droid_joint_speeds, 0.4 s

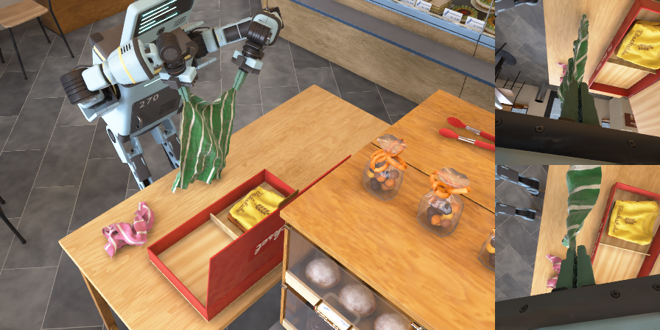R joints 155 26 -96 83 -48 97 -55, 451 -93 475, -1 19 -98, 89 44 8, 2. L joints 139 52 -87 108 129 -78 -30, 434 148 392, 0 -55 -84, 100 0 0, 2. Torso joints 435. Base. Camera 1579 -834 1433, -54 48 -69, 68 73 -2

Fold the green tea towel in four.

[0.04, 0.09, -0.10, 0.12, 0.05, -0.13, 0.47, 0.95, 0.25, -0.23, -0.09, -0.26, 0.01, -0.36, 0.04, 0.95, -0.001, 0.000, 0.000, 0.000]
